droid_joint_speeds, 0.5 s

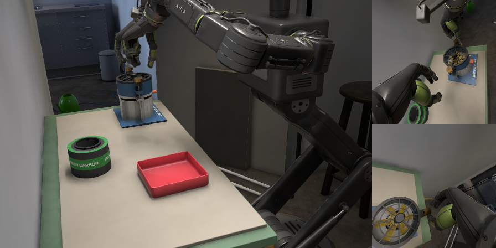R joints 122 46 -103 113 78 -99 98, 476 -231 194, -1 -1 -100, 80 -60 -1, 26, tips 16 28 123, 23 68 125, 6 68 124, -10 40 65, -21 39 58. L joints 103 29 -73 100 89 -77 27, 471 12 234, 0 -1 -100, -68 73 -1, 34, tips 15 -23 124, 24 -71 125, 6 -71 125, -10 -40 66, -22 -40 60. Torso joints 335. Base. Camera 672 1103 486, -26 -89 -38, -95 30 -4

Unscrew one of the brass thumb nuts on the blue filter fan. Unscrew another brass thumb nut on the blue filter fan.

[0.00, 0.00, 0.00, 0.00, 0.00, 0.00, 0.00, 0.63, -0.001, -0.011, 0.002, 0.000, 0.007, 0.000, 0.000, 0.006, 0.001, 0.000, 0.000, 0.002, 0.000, 0.000, 0.003, -0.12, -0.13, 0.06, -0.27, 0.32, 0.07, -0.83, 0.63, 0.000, 0.000, 0.000, 0.000, 0.000, 0.000, 0.001, -0.002, 0.000, 0.000, 0.000, 0.000, 0.000, 0.000, 0.000, -0.002, 0.000, 0.000, 0.000]
